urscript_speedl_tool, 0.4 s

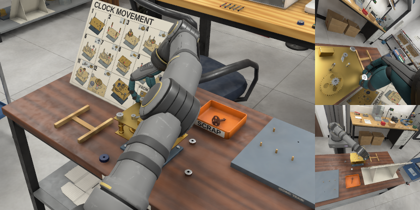R -44 584 871, 1 100 1, -98 0 19, 15, tips 13 26 104, 20 53 105, 5 53 106. Base. Camera 702, 0 57 82, 100 1 0

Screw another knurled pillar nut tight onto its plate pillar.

speedl(in_tool([0.002, 0.000, -0.001, 0.00, 0.00, 0.00]), a=5)
rq_move(224)
set_thumb([0.001, 0.004, -0.003])
set_index([-0.001, -0.006, 0.000])
set_middle([0.000, -0.009, -0.003])
set_base([0.000, 0.000, 0.000])
